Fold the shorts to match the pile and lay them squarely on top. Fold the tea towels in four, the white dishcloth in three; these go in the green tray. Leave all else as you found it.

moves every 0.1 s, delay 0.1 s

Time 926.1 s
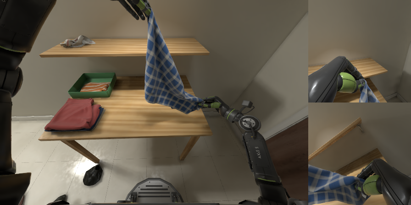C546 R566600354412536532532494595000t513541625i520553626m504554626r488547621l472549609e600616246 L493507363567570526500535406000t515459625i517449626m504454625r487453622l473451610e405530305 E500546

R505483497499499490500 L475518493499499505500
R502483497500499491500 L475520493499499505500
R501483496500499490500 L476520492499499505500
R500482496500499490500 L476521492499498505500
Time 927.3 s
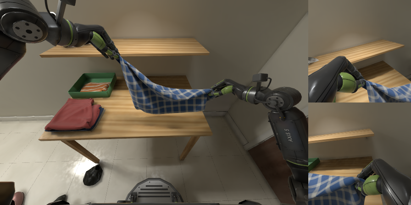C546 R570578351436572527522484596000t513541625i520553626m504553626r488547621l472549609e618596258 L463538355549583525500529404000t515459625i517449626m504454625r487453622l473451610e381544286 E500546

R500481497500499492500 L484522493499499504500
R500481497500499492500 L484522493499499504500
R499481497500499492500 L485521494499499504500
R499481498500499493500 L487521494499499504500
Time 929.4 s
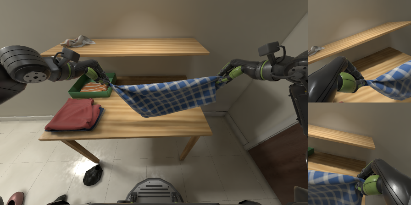C546 R570561349456586525514479597000t513541625i520553626m504553626r488547621l472549609e624578271 L450561349538589524500526403000t515459625i517449626m504454625r487453622l473451610e373551271 E500546

hold
hold
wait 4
B503500500
B513500500
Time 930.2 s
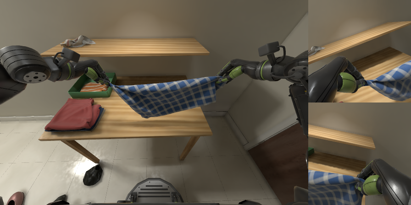C546 R570561349456586525514479597000t513541625i520553626m504553626r488547621l472549609e624578271 L450561349538589524500526403000t515459625i517449626m504454625r487453622l473451610e373551271 E500546

B527500500
R500501505499500500500 B538500500
B543500499
B541500499
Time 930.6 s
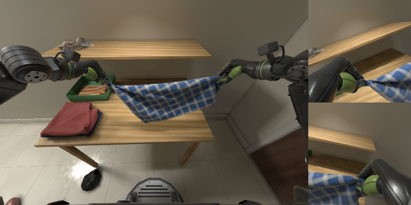C546 R570561350456586525514479597000t513541625i520553626m504553626r488547621l472549609e623578272 L450561350538589524500526403000t515459625i517449626m504454625r487453622l473451610e373551271 E500546

B533500500
B519500500
hold
hold
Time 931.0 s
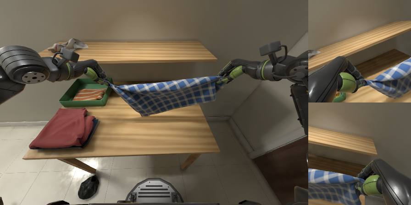C546 R570561348456587524514480597000t513541625i520553626m504553626r488547621l472549609e624577268 L450561348538590523500526403000t515459625i517449626m504454625r487453622l473451610e373551267 E500546

hold
hold
hold
hold
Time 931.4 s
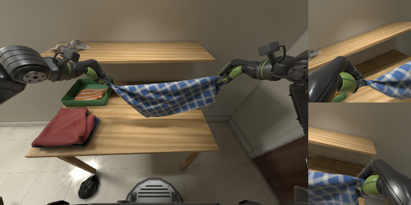C546 R570561349456586525514479597000t513541625i520553626m504553626r488547621l472549609e624577271 L450561349538589524500526403000t515459625i517449626m504454625r487453622l473451610e373551271 E500546

hold
hold
hold
hold
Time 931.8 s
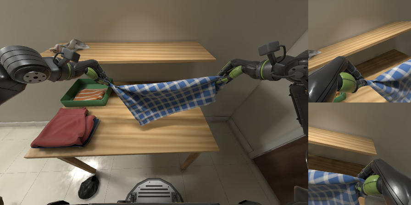C546 R570561349456586525514479597000t513541625i520553626m504553626r488547621l472549609e624577271 L450561349538589524500526403000t515459625i517449626m504454625r487453622l473451610e373551271 E500546

hold
hold
R499499513501500499500 L500500513501500500500
R498500525503500498500 L500500525502500501500
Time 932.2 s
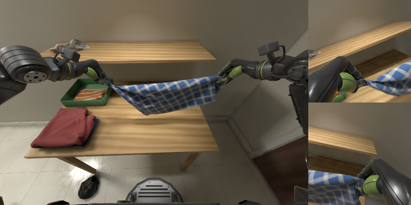C546 R570561352457587525514479597000t513541625i520553626m504553626r488547621l472549609e623578273 L450561352538589525500527404000t515459625i517449626m504454625r487453622l473451610e373552273 E500546

R498502529503501498500 L500502529503500501500
R499503527503501498500 L500503527503499501500
R499503523504500498500 L500504523504499501500
R499504519504501498500 L500505520504500501500
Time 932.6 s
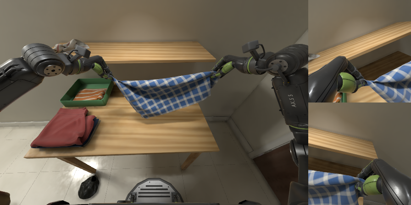C546 R570563363459587529513475596000t513541625i520553626m504553626r488547621l472549609e619578278 L450562362536589528500530405000t515459625i517449626m504454625r487453622l473451610e376553277 E500546

R499506516504501498500 L499507517503500501500
R499507514504501498500 L500508514503499501500
R499509511504501498500e494510502 L500509510504499501500
R500511506504501498500 L500510506504499500500
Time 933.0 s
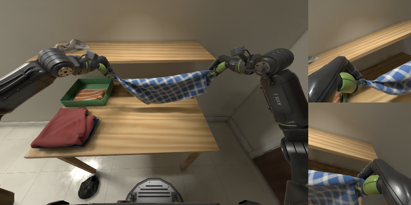C546 R570567371463586534513468594000t513541625i520553626m504553626r488547621l472549609e616581281 L450567371534588533500535406000t515459625i517449626m504454625r487453622l473451610e379556282 E500546

R500515501 L500514501
R500518497502500499500 L500519497501500501500
R500521494501500500500 L500521494
R500523491499500500500 L500522491500500500500e496504492
